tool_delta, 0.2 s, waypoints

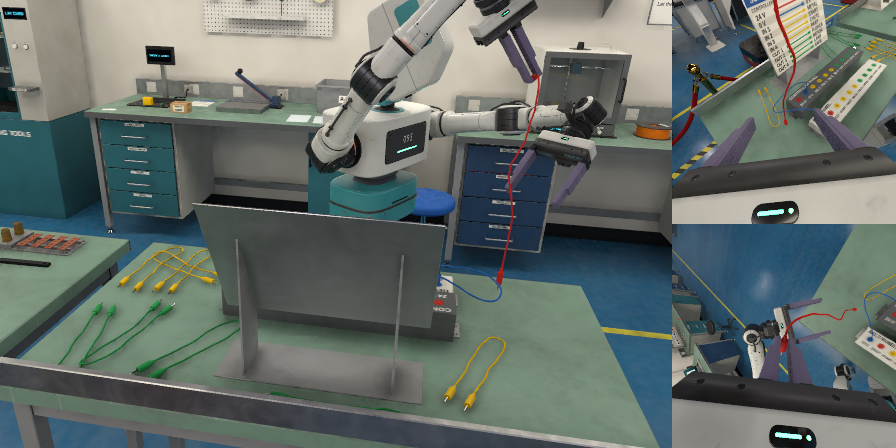R 428 152 1215, 59 80 9, -79 60 -17, 13. L 464 415 1177, -59 64 -49, -65 -1 76, 108. Base. Camera 725, 1 39 92, 100 -3 0

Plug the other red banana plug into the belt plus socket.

R500500500500500500488 L531500536501500501460 B500500500
